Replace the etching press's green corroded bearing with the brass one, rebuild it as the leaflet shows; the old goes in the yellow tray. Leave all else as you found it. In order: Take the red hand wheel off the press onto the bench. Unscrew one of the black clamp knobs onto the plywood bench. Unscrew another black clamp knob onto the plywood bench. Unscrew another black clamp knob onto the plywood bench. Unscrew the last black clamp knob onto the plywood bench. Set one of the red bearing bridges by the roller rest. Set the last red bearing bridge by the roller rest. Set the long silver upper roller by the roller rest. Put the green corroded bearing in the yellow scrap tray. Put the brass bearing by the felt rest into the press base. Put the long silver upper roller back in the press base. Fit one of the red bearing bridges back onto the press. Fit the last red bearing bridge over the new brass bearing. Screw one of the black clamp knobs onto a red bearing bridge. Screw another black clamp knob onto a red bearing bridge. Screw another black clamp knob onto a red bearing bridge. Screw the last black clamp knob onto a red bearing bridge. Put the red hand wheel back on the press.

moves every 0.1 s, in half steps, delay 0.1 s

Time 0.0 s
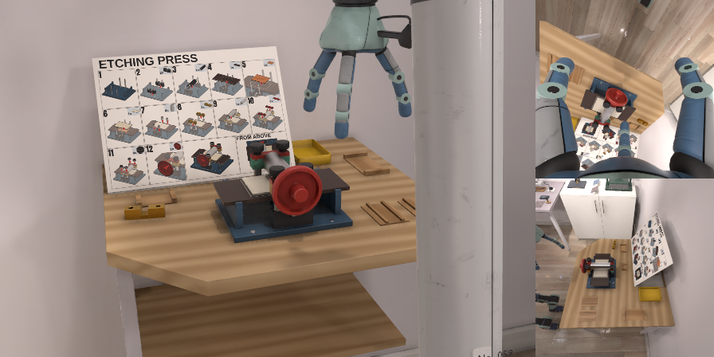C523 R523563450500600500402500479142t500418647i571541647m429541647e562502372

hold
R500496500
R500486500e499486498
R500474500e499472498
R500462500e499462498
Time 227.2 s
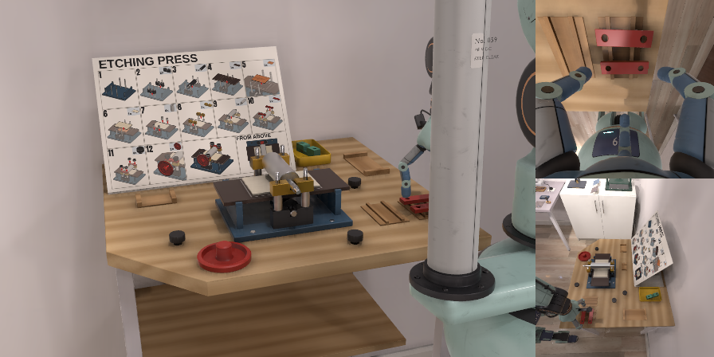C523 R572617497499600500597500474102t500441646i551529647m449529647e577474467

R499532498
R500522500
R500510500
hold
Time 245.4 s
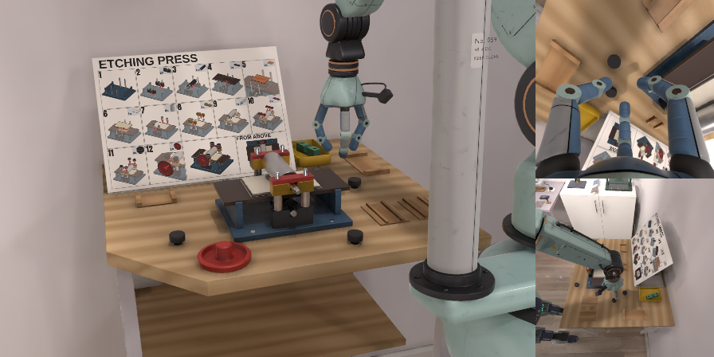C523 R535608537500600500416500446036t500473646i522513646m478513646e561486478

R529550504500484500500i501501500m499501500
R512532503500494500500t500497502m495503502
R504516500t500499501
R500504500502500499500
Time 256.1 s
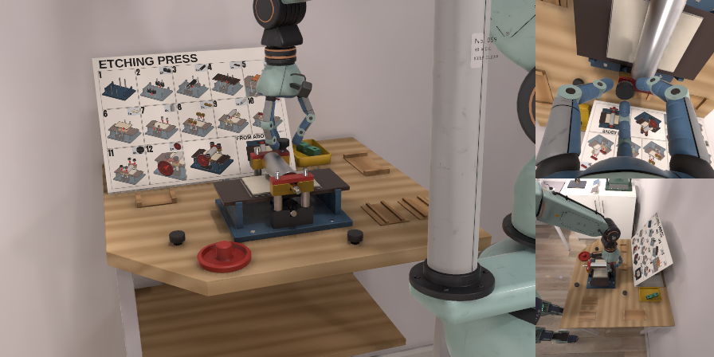C523 R500595524500600500404500471038t500473646i523513647m477513647e548485469

R500500500498384501500
R500500500500382500500
R500500500500382500500
R500502500500384500500
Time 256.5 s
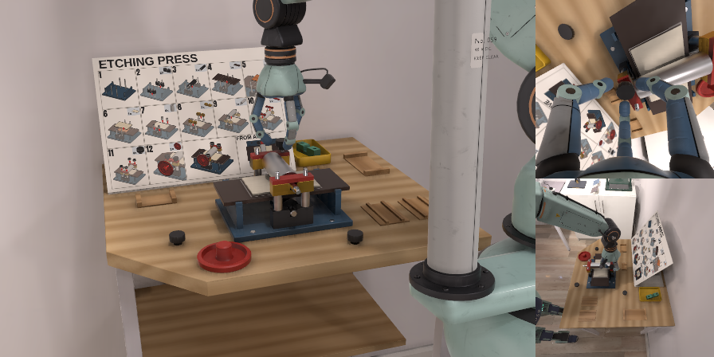C523 R500595524500600500463500407038t500473646i523513647m477513647e548485469

R500504500500382500500t500504500i496498500m504498500
R500504500498384501500
R500504500498390501500t500504500i496498500m504498500
R500504500500432500500t500504500i496497500m504497500
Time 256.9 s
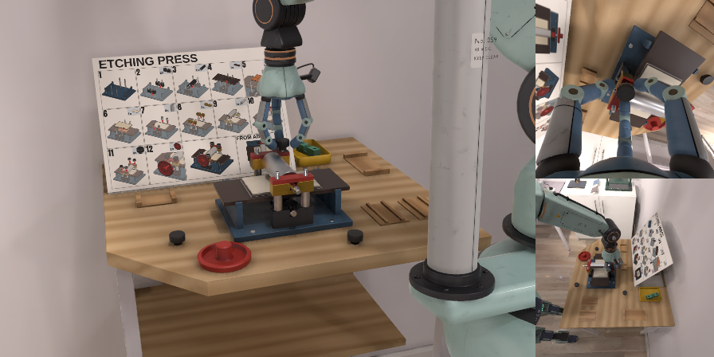C523 R500596524500600500537499407030t500477646i520512647m480512647e547485469

R502502499500476500500t500504500m504498500
Rt500501500i497498499m503498499
R500500500t500504499i493497497m507496497
R500500500500508500500t500507497i489494495m511494495
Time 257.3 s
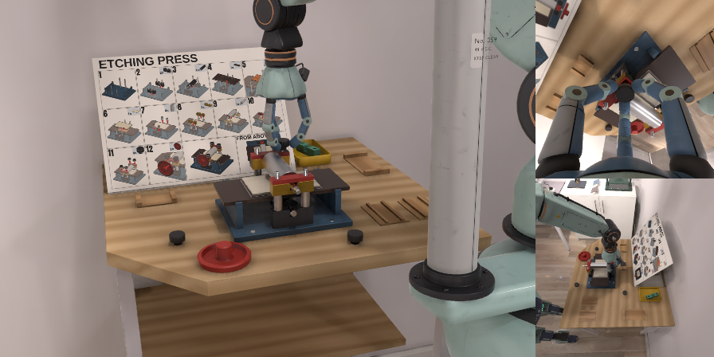C523 R501596524500600500546499411024t500480646i517509646m482510646e547485469

R500500500500550500500t500508496i489494494m512494494
R500500500502594499500t500505498i491496496m508496496
R500498500502614499500t500505498m508495496
R500498500500618500500t500506498i489496495m509493495
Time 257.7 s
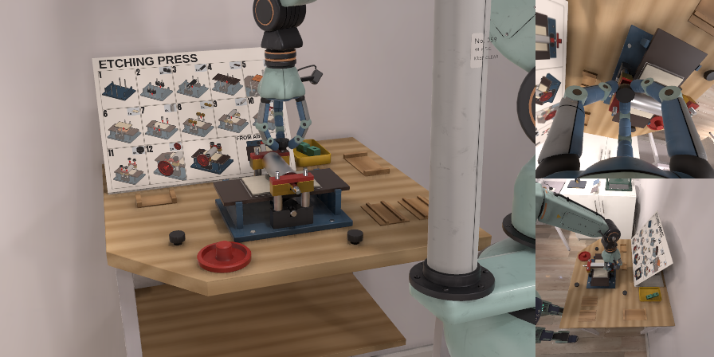C523 R501596524500600500478500402023t500480646i517508646m484510646e547485469

R500500500500618500500t500507497i487495494m511493494
R500500500502618499500t500508496
R498498501502618499500i486495493m511493494
R498498501500618500500
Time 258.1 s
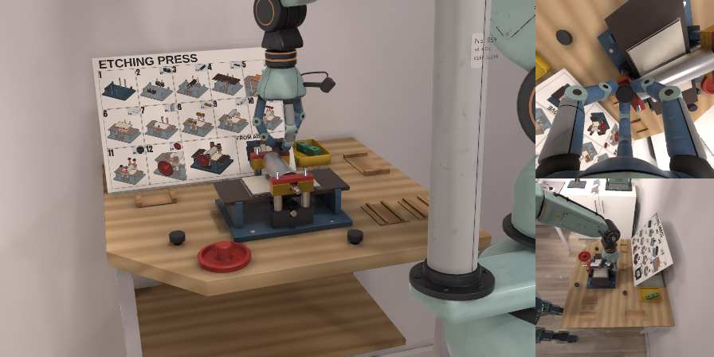C523 R501597524500600500415500447022t500481646i517508646m484510646e547485469

R498498501500618500500
R498498501500616500500
R498498501500618500500
R501498502502620499500
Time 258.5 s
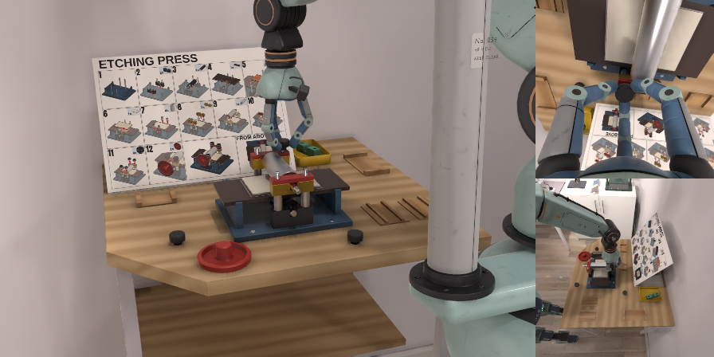C523 R501597524500600500410500544022t500480646i517508646m484509646e547485469

R501498502502618499500
R498498501500618500500
R499498503500616500500i487496494
R501498502502616499500
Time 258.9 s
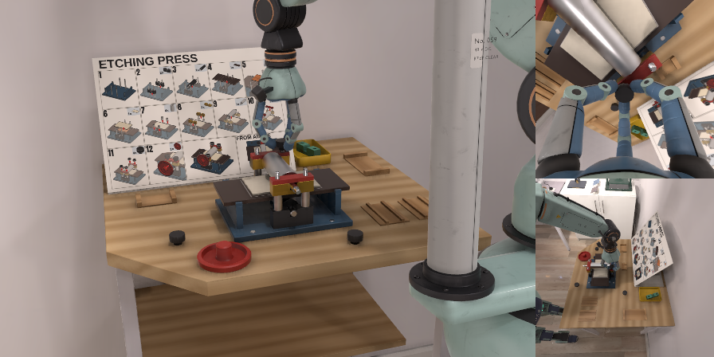C523 R501597524500600500478500597022t500480646i517508645m483509646e547486469

R500498500502618499500
R500498500500620500500
R501498502500618500500
R501498502502618499500
